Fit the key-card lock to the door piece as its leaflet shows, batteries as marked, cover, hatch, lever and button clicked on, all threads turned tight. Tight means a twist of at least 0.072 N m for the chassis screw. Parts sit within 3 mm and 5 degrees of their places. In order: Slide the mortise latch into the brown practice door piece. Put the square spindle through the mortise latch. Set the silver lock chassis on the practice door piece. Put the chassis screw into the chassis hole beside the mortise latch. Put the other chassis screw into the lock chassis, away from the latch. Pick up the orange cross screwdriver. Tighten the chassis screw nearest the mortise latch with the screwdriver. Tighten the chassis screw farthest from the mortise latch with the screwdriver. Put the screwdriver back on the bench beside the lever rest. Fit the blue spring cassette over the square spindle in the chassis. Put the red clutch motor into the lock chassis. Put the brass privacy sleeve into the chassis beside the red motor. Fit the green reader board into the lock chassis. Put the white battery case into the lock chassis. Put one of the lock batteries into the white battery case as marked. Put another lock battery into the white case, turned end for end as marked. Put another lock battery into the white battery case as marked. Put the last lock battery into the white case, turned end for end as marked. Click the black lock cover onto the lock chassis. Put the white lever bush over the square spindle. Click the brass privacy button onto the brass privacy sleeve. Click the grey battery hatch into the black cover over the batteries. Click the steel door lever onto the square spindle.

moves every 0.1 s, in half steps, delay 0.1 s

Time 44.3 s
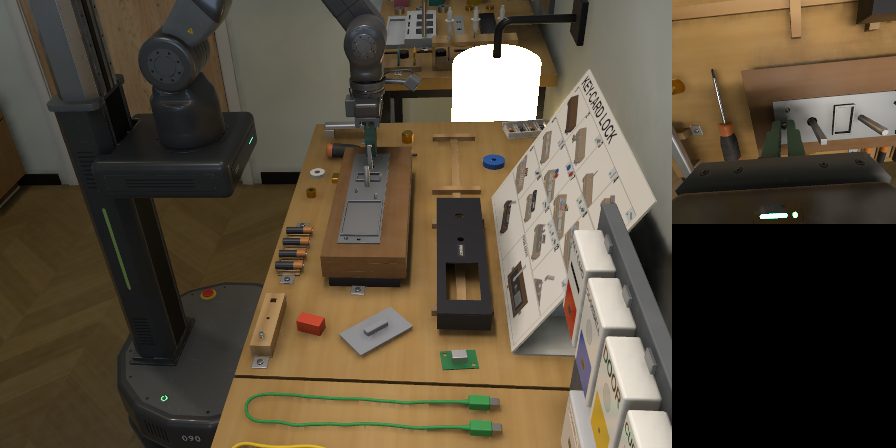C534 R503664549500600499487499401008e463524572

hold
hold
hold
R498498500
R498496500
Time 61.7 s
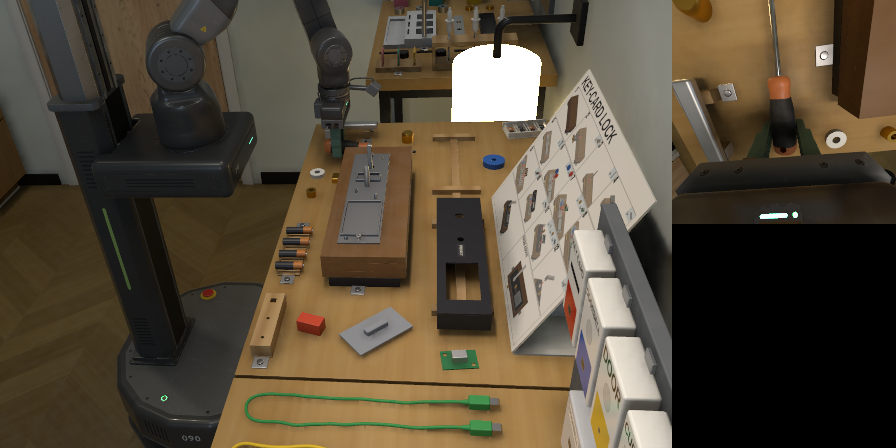C534 R485677581499600500483500401033e470529595

R464420453502498510500
R456414440502498514500
R448412432501498518500
R445414428501498520500
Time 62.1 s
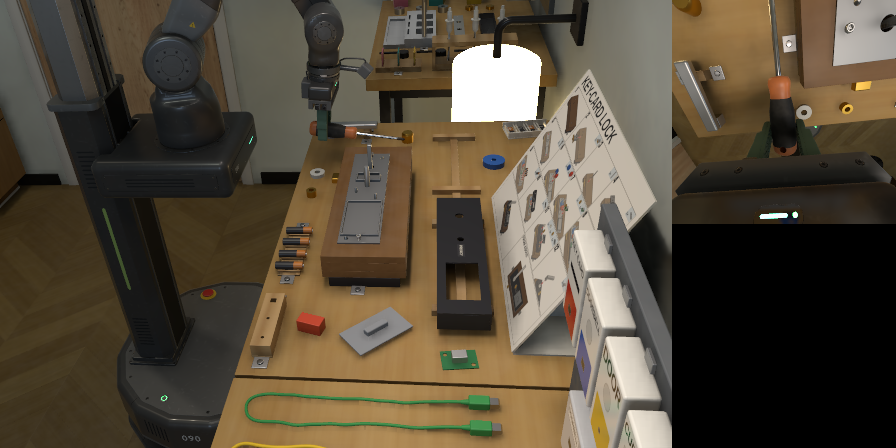C534 R479663572492600502484500401033e453518585

R443418424501500520500
R442424422501500520500
R440430419501498520500
R437450415502498522500
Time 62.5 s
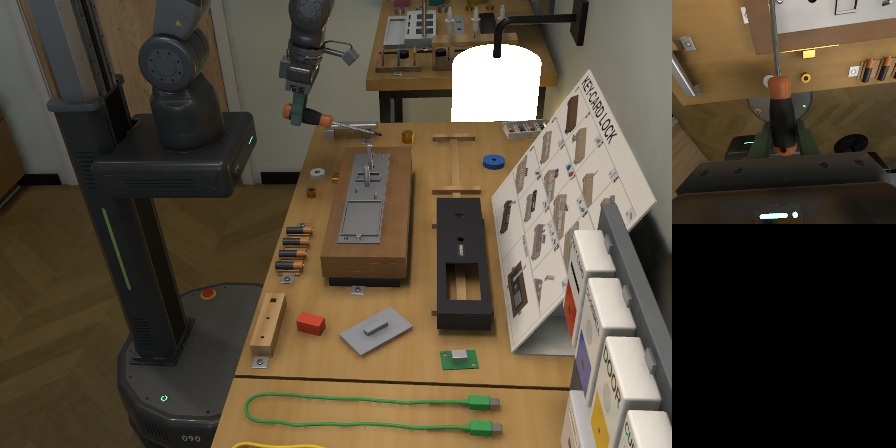C534 R465643555477597504484500401033e434511577

R435472412502498524500
R434500408502498526500
R436524409502498524500
R442540420501498520500
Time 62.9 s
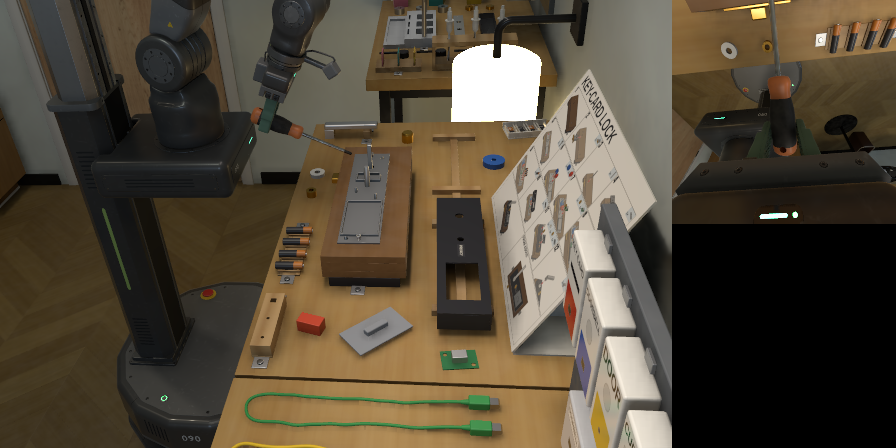C534 R453639539463593506485501401033e432511570

R453546435501498516500
R469540459500498512500
R482532477
R492518491498498502500
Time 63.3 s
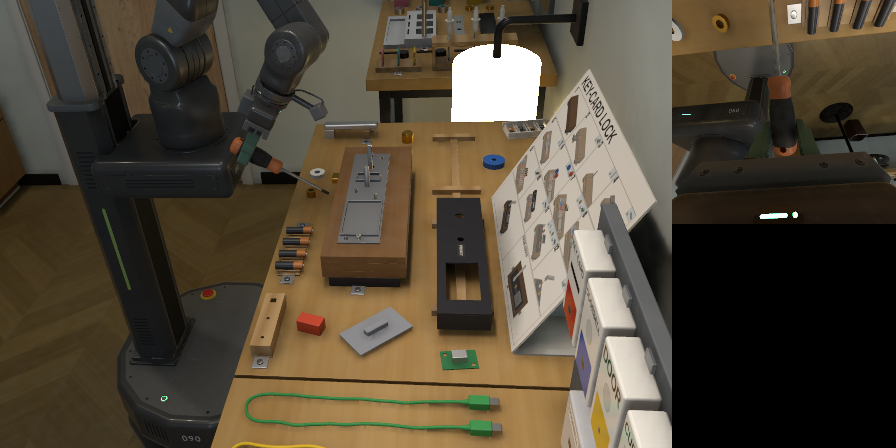C534 R443647525452587508486501401033e443516557

hold
hold
hold
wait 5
R505498503
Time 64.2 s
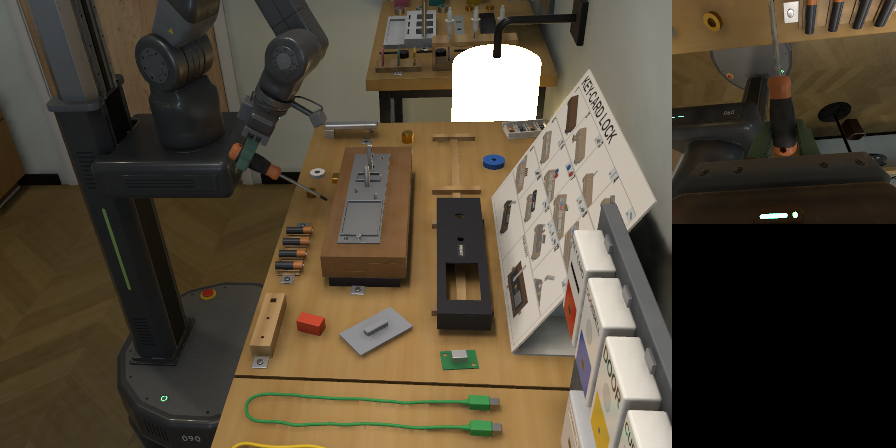C534 R442649524451587507487500401033e445518555

R511496502500500498500
R514492500499500496500
R516486499499500494500
R518480499499500492500
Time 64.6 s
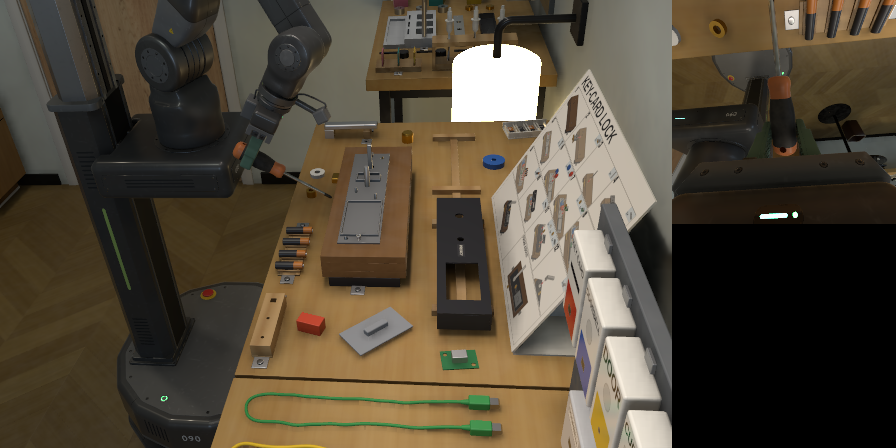C534 R444649524452587506487500401033e445517556

R522474498498500490500
R530468497497500484500
R538462496499500480500
R546456494498500478500
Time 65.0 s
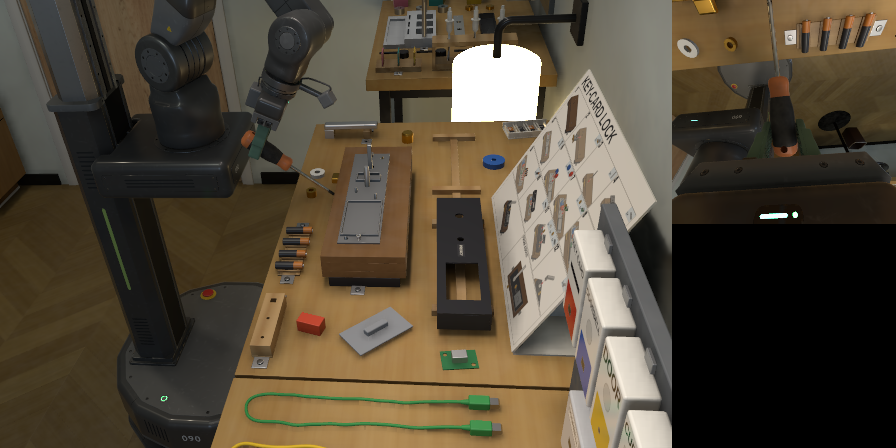C534 R450643523460591505487500401033e440514559

R554456495498500476500
R560460494496500476506
R562464494496500476500
R566470493498500476500
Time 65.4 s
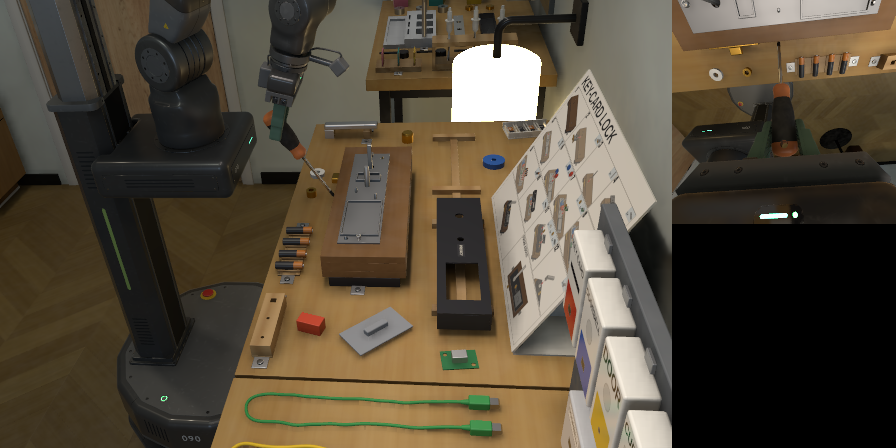C534 R460635521473596504487500401032e431511565

R568476493498500476500
R563482491496500476500
R558486492496500478500
R548492494497500482500
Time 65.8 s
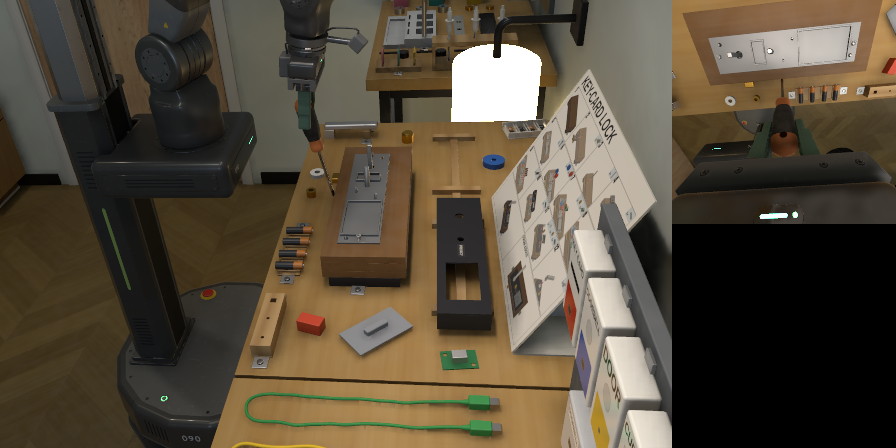C534 R475629519491600501487500401032e429510567

R536496498498500486500
R524498498498500490500
R514498500499500492500
hold
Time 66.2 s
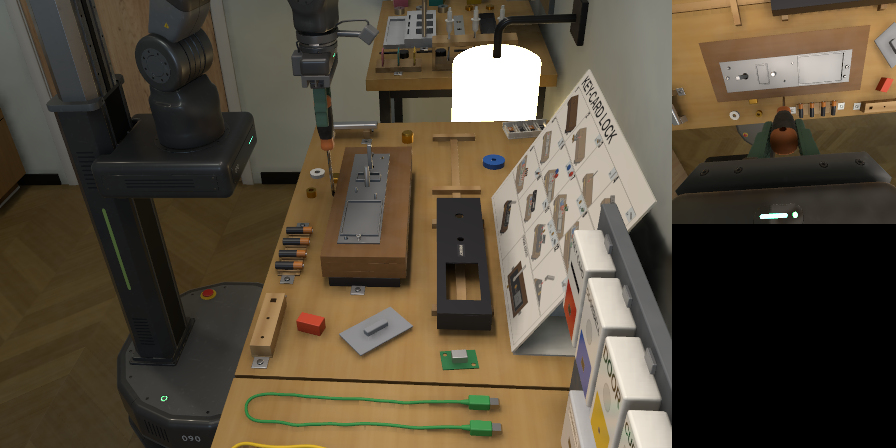C534 R482629518499600500487500401032e430511566

R502498502
hold
hold
R496496501500500498490
R492494501
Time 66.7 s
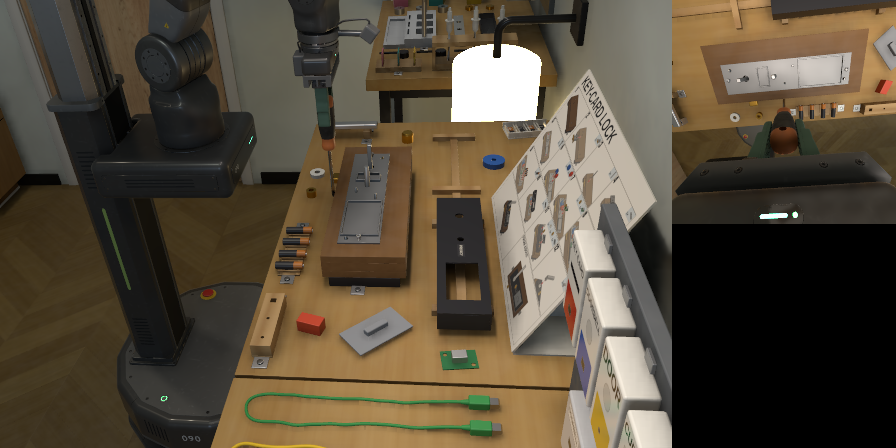C534 R483629518500600500487500401032e430511566

R492488503
R499480504500494500500
R506470511500478502500
R512462522500460502500
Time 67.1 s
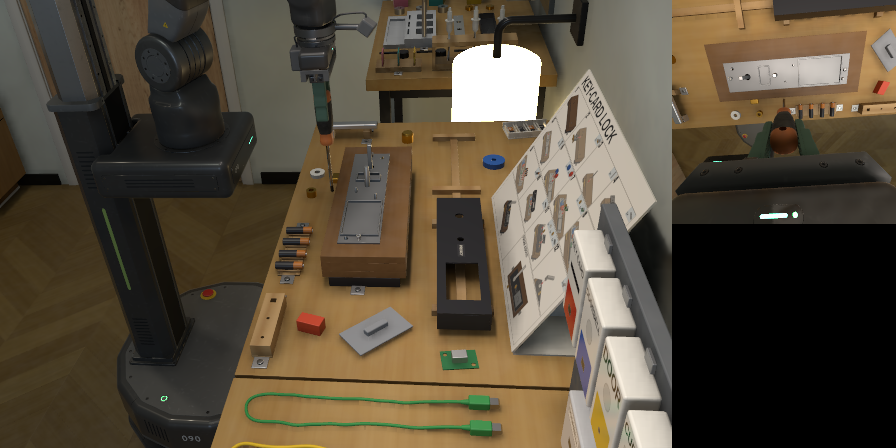C534 R482625519501600500490500400031e428510568

R520460535500438500500
R528462546500418500500
R533466551500404500500
R535468553500400500500
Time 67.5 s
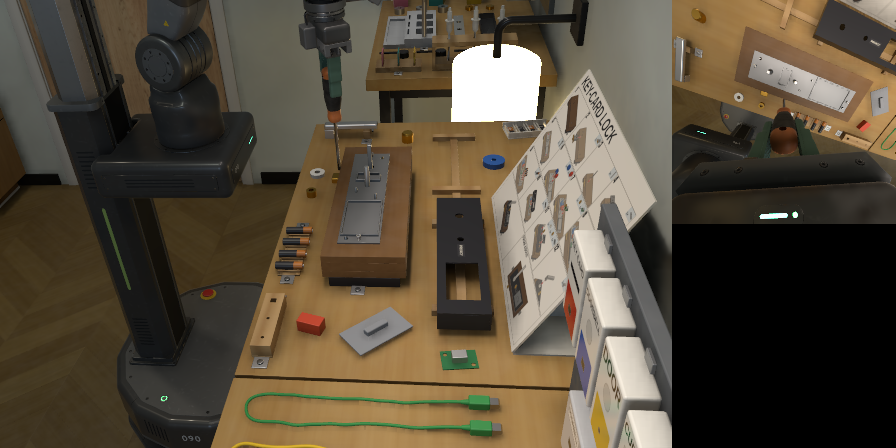C534 R487617527500600500539500408031e424509572

R533468553500398500500
R533470553500398500500
R535484553502398500500
R533500553502400500500
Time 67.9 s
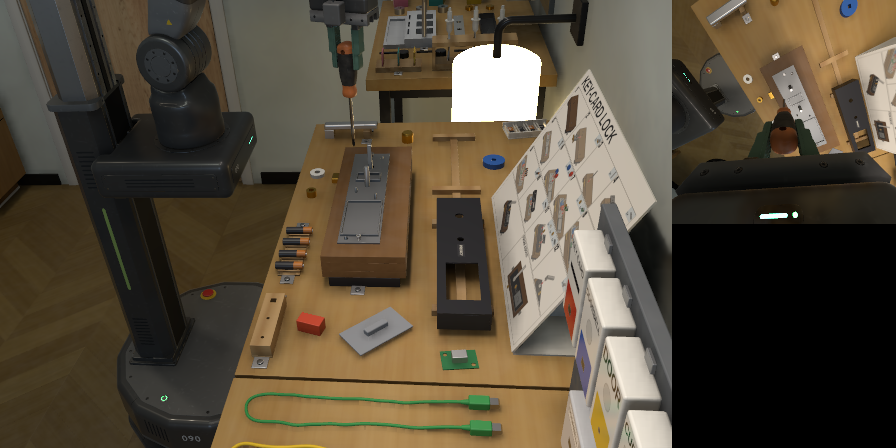C534 R495611538500600499592500460031e422508575

R533522549500406500500
R528536544500416500500
R519536531500438500500
R512524520500460498500
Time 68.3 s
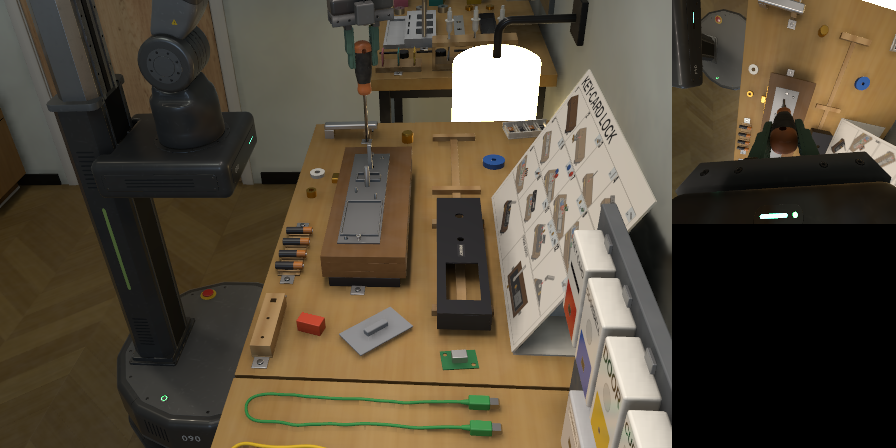C534 R502617548500600500597500524031e427509576

R504512510500480498500
hold
hold
hold
hold
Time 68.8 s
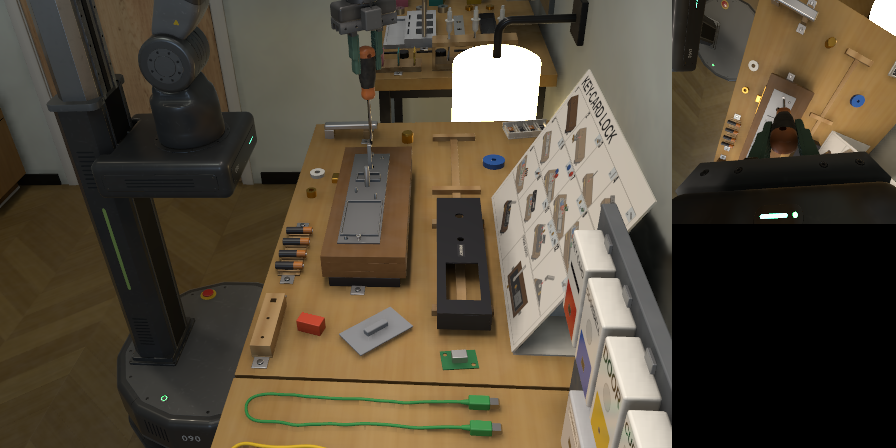C534 R503619549500600500593500537031e430510577

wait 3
R498500500500512500500
R498500500500524500500
R498504500500542500500
R498506500500556500500
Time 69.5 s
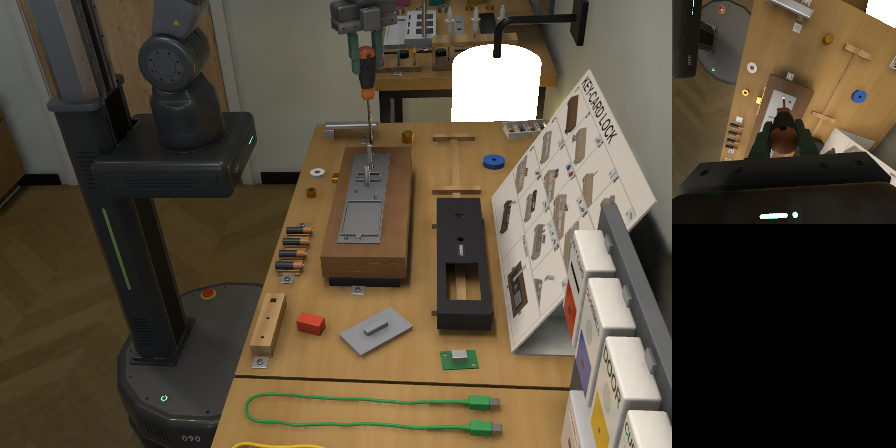C534 R503619549500600500596500528031e430510577

R500506500502562500500
R498506500502562500500
R498508500500554500500
R498508500500542500500
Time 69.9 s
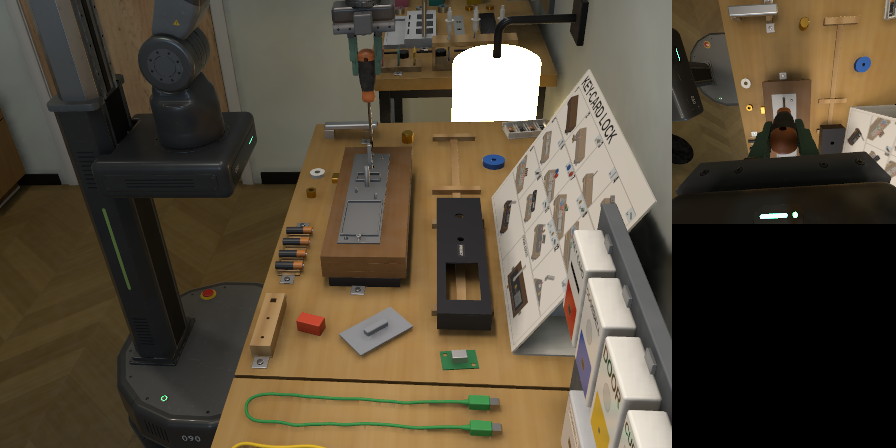C534 R503621549500600500599500485031e431510576

R498510500500524500500
R498512500500510500500
R498510500
R498506500
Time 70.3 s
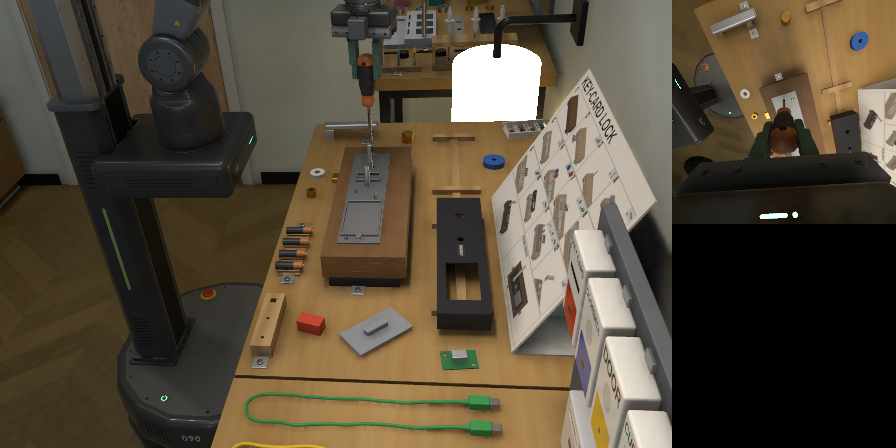C534 R503623549500600500594500465031e432510576

R498502502
hold
hold
R500502502502546500500
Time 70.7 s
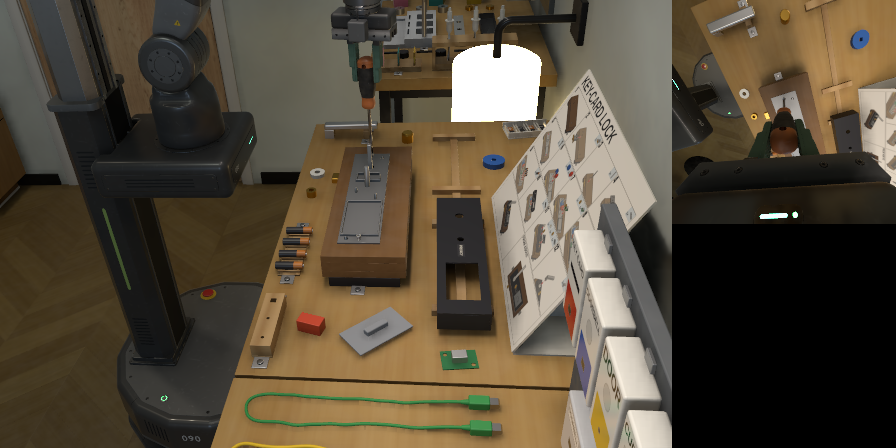C534 R503624549500600499594499465031e433510576

R500502502502594500500
R500502502502614500500
R502502500502616500500
R502502500502616500500
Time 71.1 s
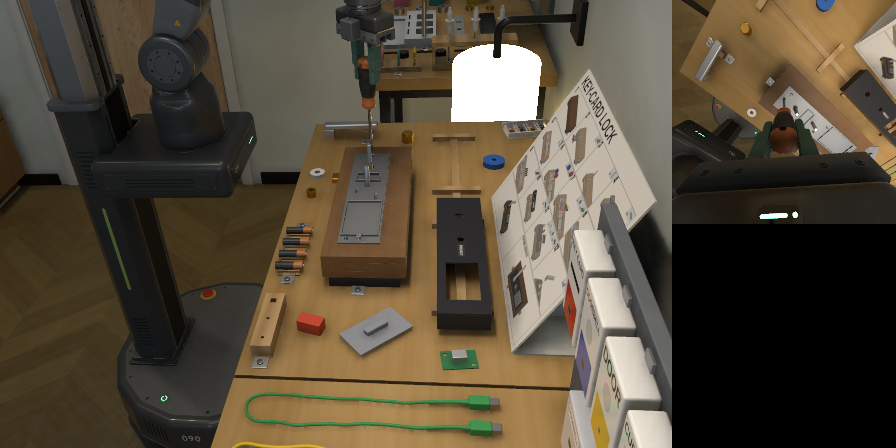C534 R503624549500600499554499416031e433510576

R502502500502616500500
R500502500500618498500
R500502500500618498500
R500502498500616498500
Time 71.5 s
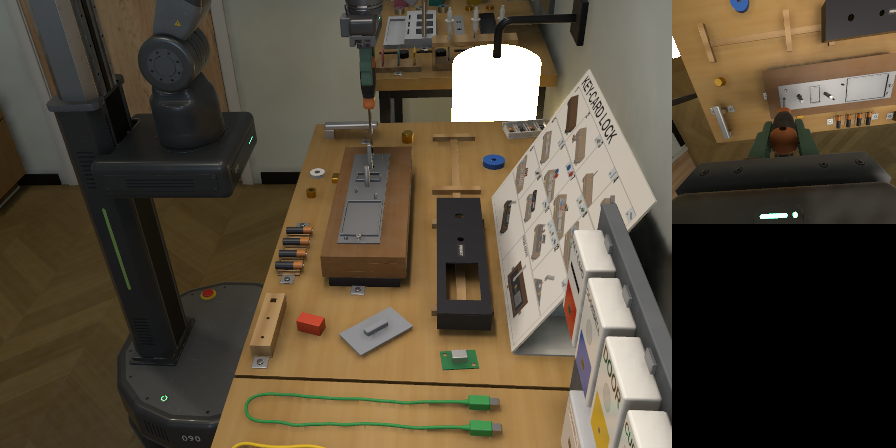C534 R503624549499600500472499404031e434511576

R499502496500616498500
R499504496500618498500
R499504496500618498500
R500504498500616498500
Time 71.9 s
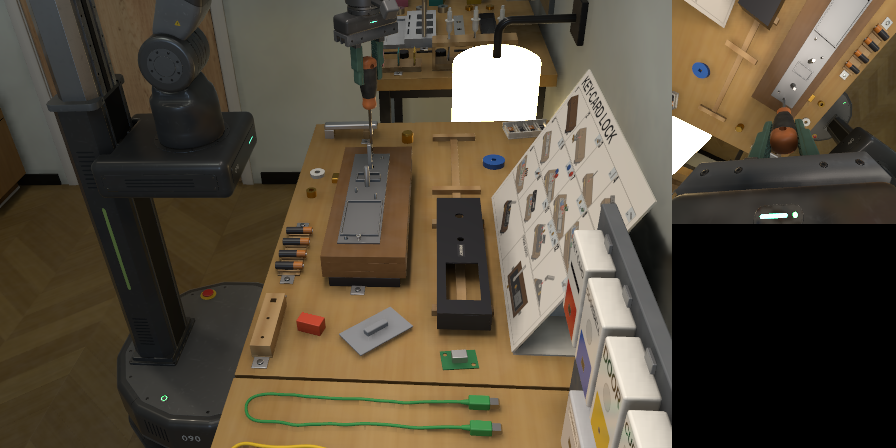C534 R503624549499600500410500457031e434511576

R498504498498616498500
R498504498498616500500
R497504496498616500500
R496504499498618500500
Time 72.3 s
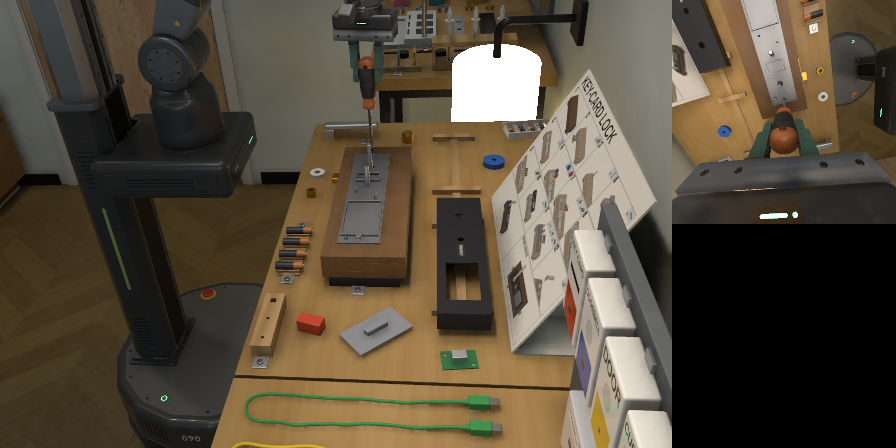C534 R503624549500600501404500529031e434511576

R496504499498618500500
R496504499498616500500
R496504499498608500500
R496504501498570500500
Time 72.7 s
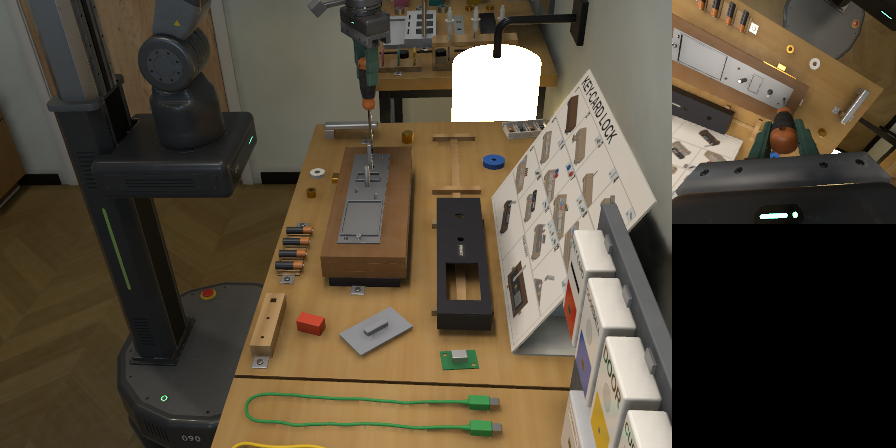C534 R503624548500600501468499595031e433511576

hold
hold
hold
R498494498500496502500
R498488498500484502500
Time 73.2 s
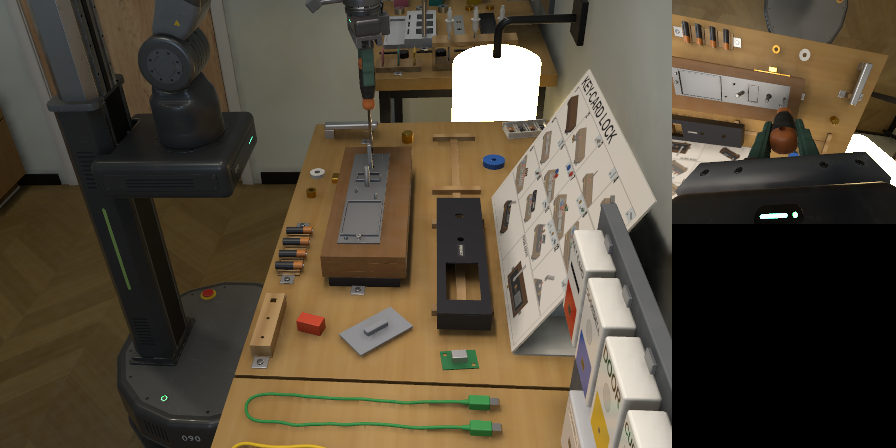C534 R502624549501600500488500599031e433510576

R498486500498446500500
R500490500498408498500
R500494500500388500500
R500498500500386500500
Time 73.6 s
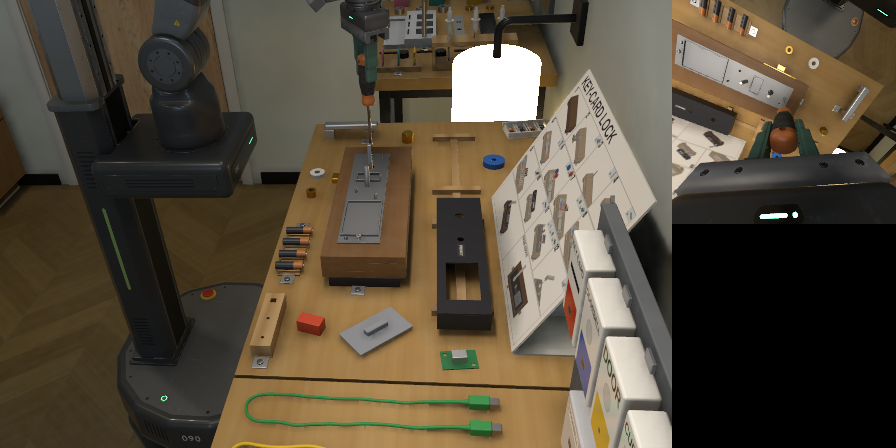C534 R502622548500600500453501588031e432510576

R500500500500386500500
R500500500500386500500
R500500502500386500500
R500498502500384500500
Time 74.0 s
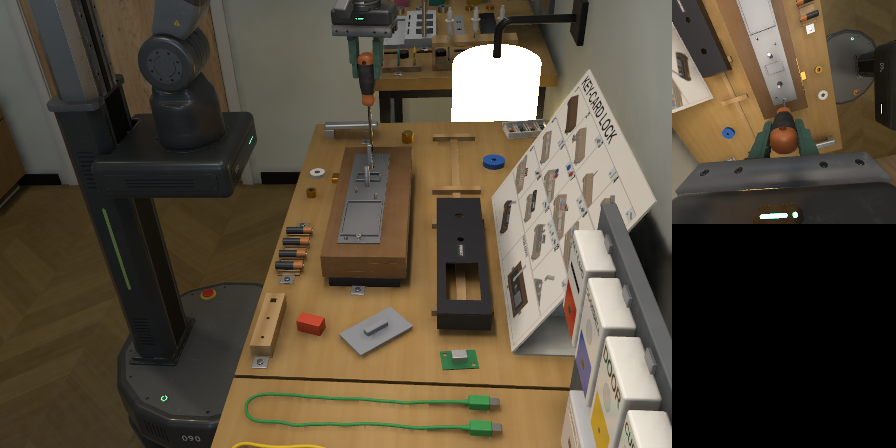C534 R503622548500600500403500524031e432510576

R500498502500384500500
R500500500500386500500
R498500502500386500500
R498498502500386500500
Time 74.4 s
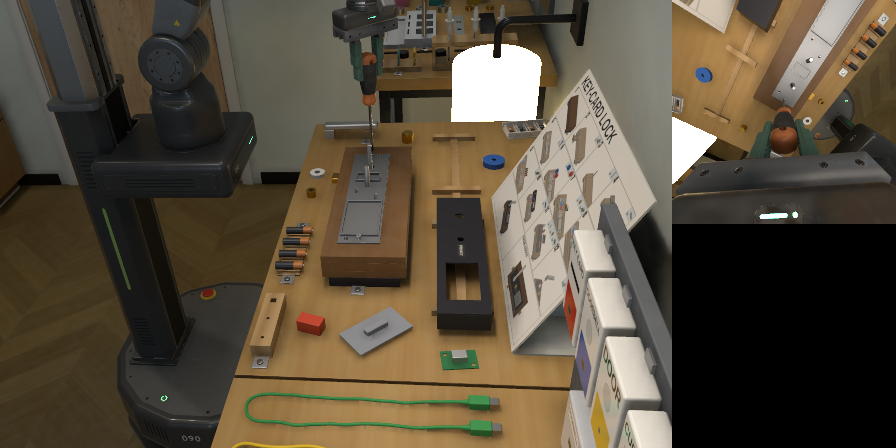C534 R503622549500600500418500443031e432510576

R498498502500384500500
R498500500500384500500
R498500500498386500500
R496500503498386500500
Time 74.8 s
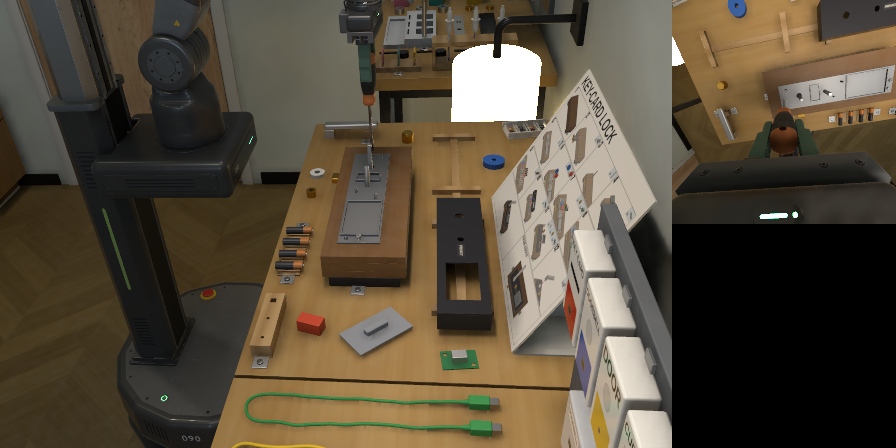C534 R503622549500600500488500401031e432510576

R496498503500384500500
R498498500500384500500
R498500500500386500500
R496500501500386500500
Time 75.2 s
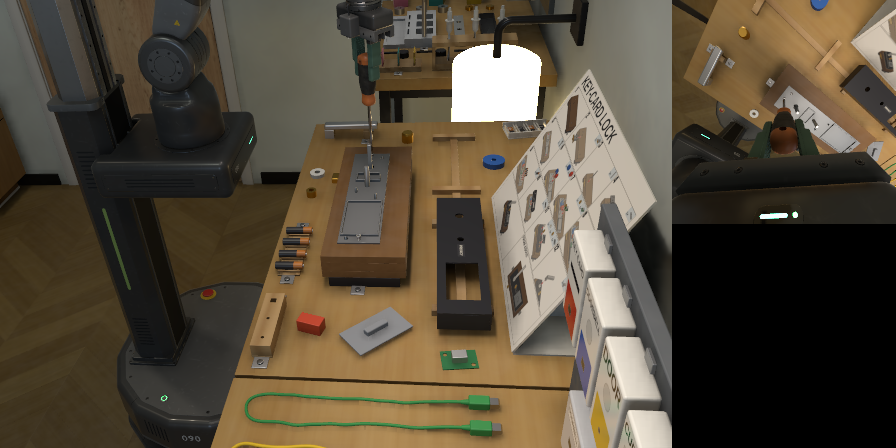C534 R503622549500600500566500425031e432510576

R496500501500386500500
R498500498500392500500
R498508500500432500500
R498514500500482500500
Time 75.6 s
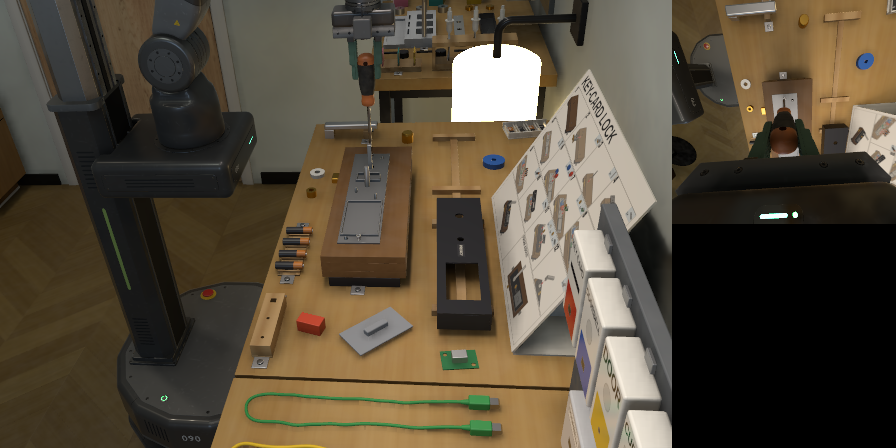C534 R502623549500600500600500498031e432510576

R498510500500542500500
R498502500500590500500
R500502502500614500500
R500502502500618500500
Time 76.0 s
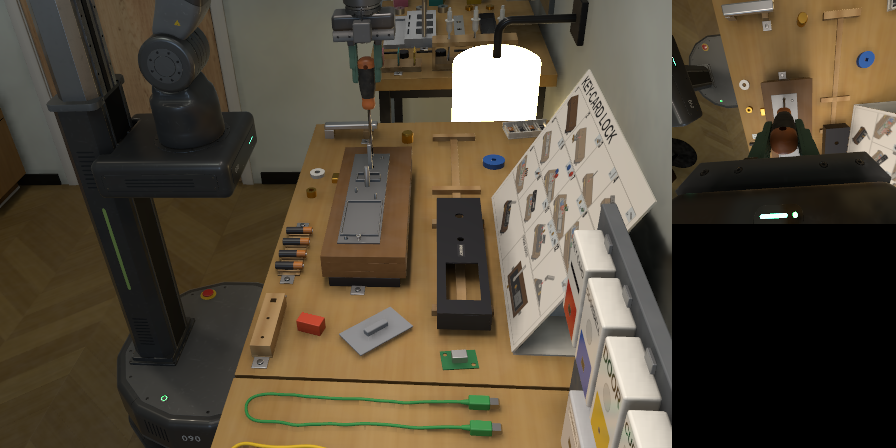C534 R503624549500600500599500487031e433510576

R500502500500618500500
R500502500502618500500
R500504500502618500500
R500504500500618500500
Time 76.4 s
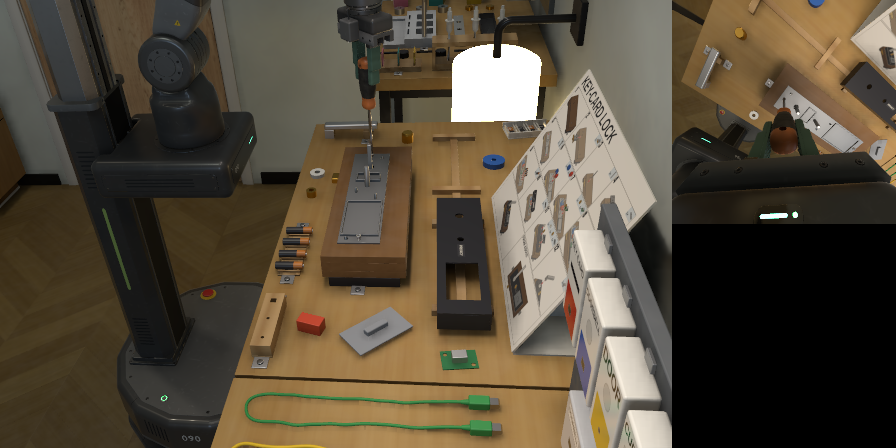C534 R503624549500600500546500411031e433511576

R500504500500618500500
R500504498500618500500
R500504498500618498500
R500504498500618498500
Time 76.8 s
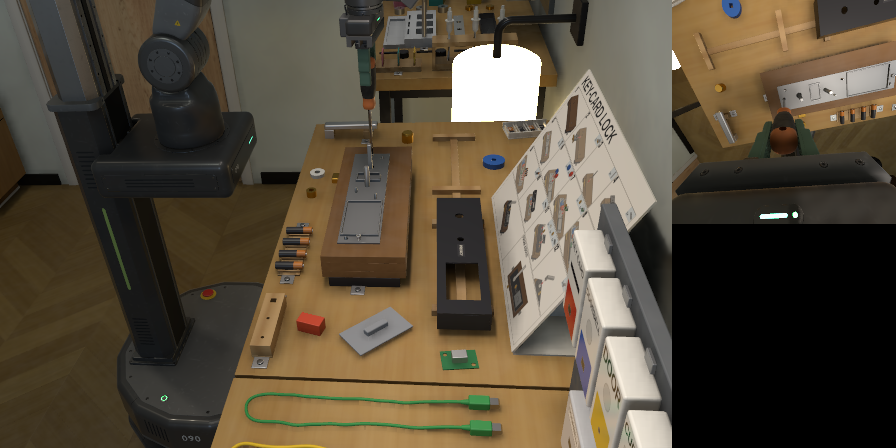C534 R503624549500600500464500407031e434511576

R500504498500618500500
R500504498500618500500
R498504498498618498500
R498504498498618498500
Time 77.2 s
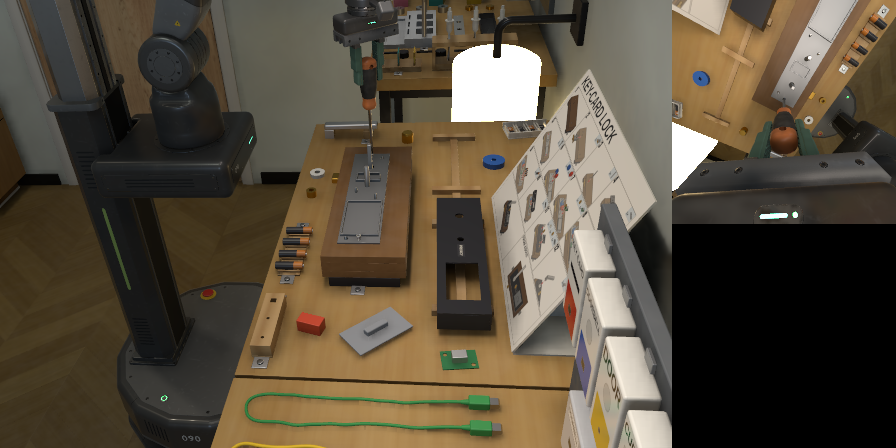C534 R503624549500600501406500466031e434511576

R498504498500618500500
R498504498500618500500
R498504498498618500500
R496504501498618500500
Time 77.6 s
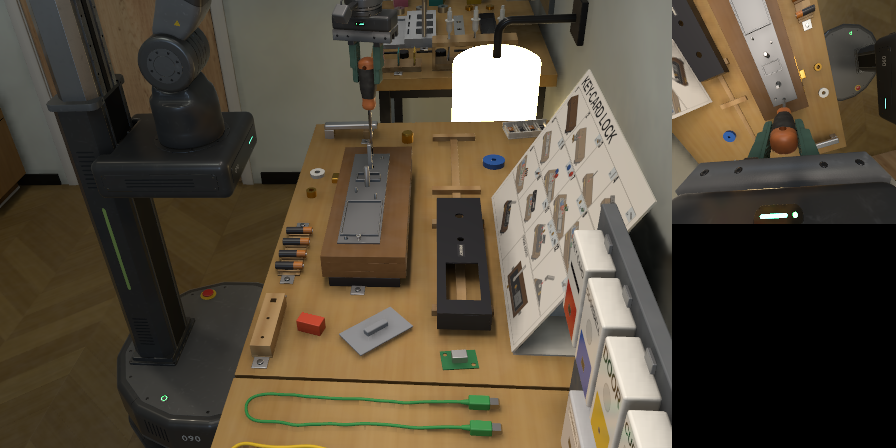C534 R503624548500600501412500548031e434511576

R496504501498618500500
R496504501498612500500
R498504498500572500500
hold
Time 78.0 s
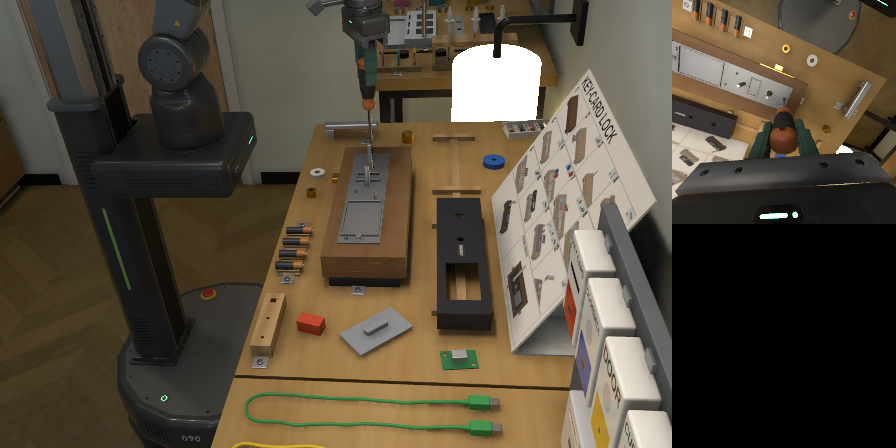C534 R502624549501600500477500597031e433510576

R498504498498506502500
R498504500
hold
R498502498
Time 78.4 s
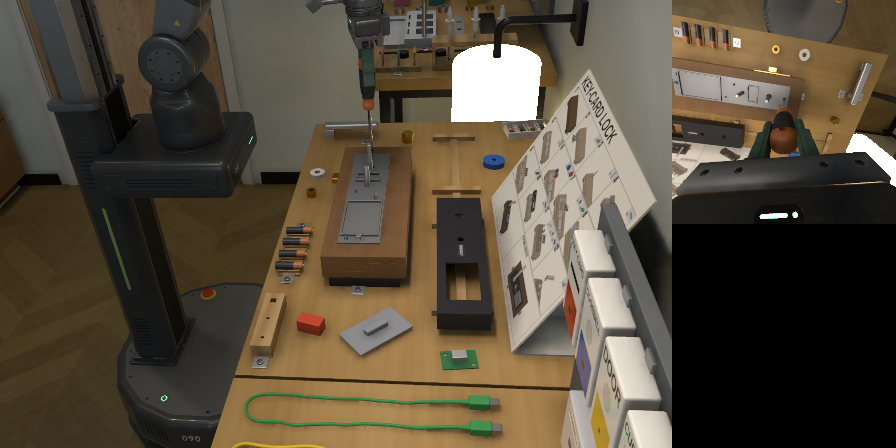C534 R503624549500600500489500599031e433511576

R498496498500496500500
R498488500500482500500
R498486500498446500500
R500490500498408500500
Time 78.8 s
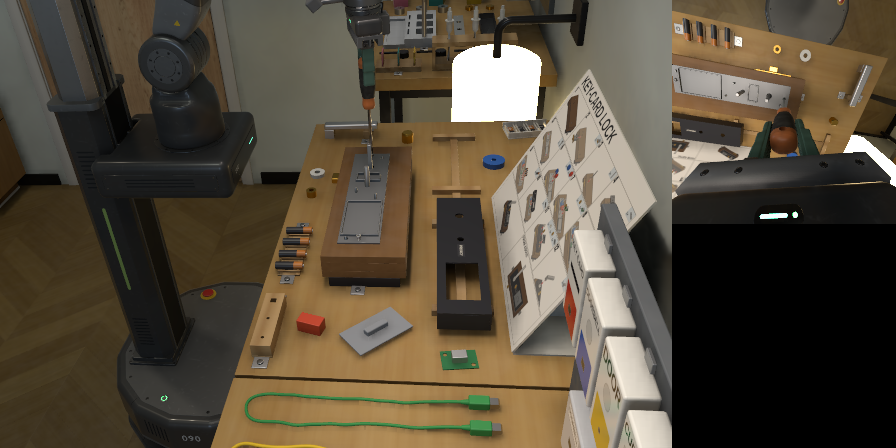C534 R502623548500600501483500599031e432510576

R500494500500390500500
R500498500500386500500
R500500500500386500500
R500500502500384500500
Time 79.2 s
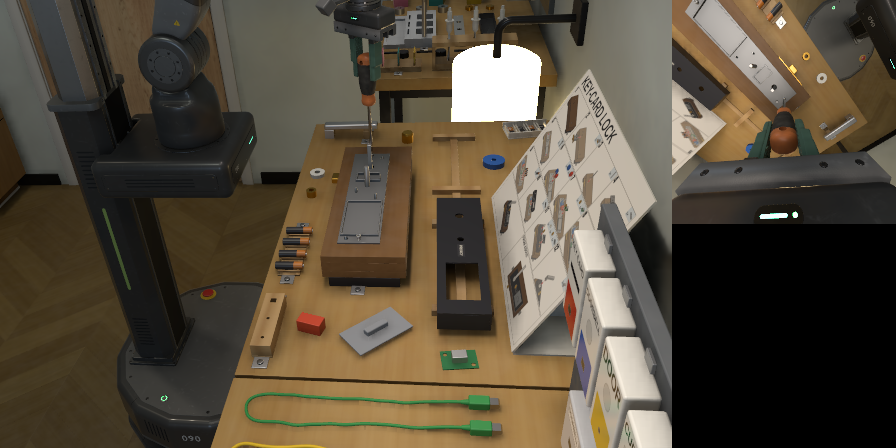C534 R503622548500600500421500561031e432510576

R500498502500384500500
R500498500500386500500
R500500500500386500500
R498500502500386500500
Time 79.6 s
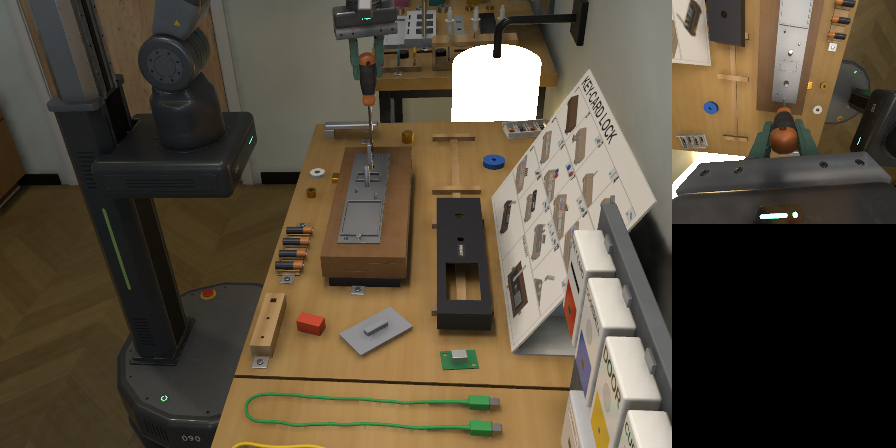C534 R503622549500600500402500482031e432510576

R498498502500384500500
R498498502500384500500
R498500500500386500500
R498500500500386500500
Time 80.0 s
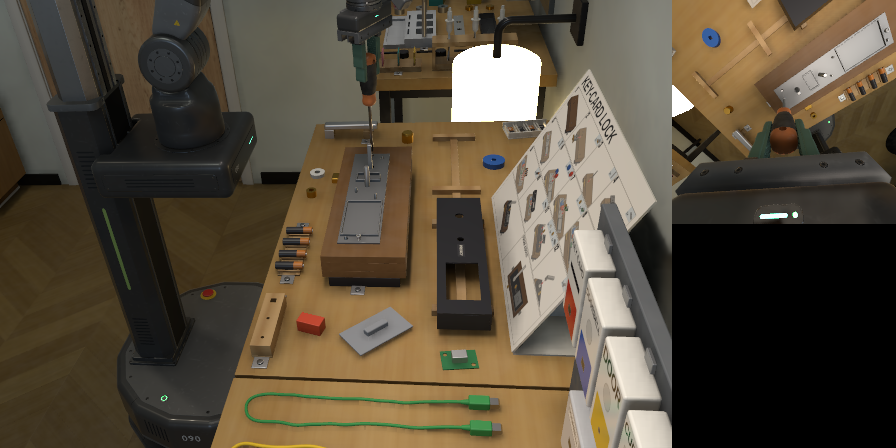C534 R503622549500600500449500414031e432510576

R498500500500384500500
R498498502498384500500
R498498502498386500500
R496498501500386500500
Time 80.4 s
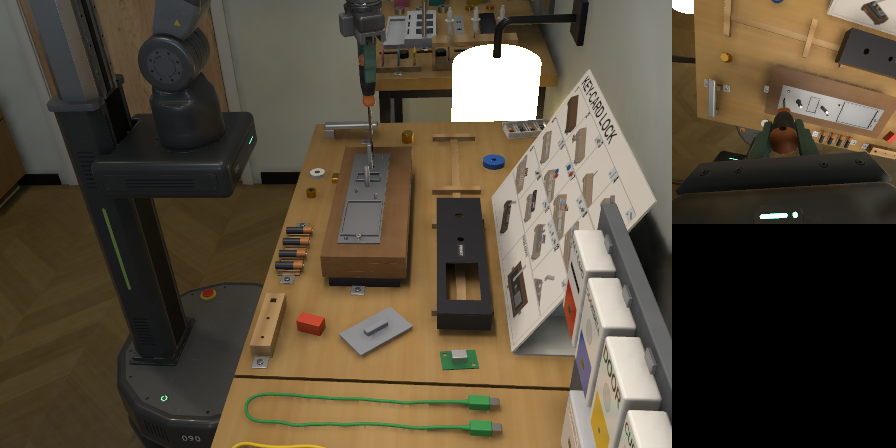C534 R503623549500600500530500405031e432510576

R496500501500386500500
R498500500500384500500
R498500500500384500500
R498500498500394500500
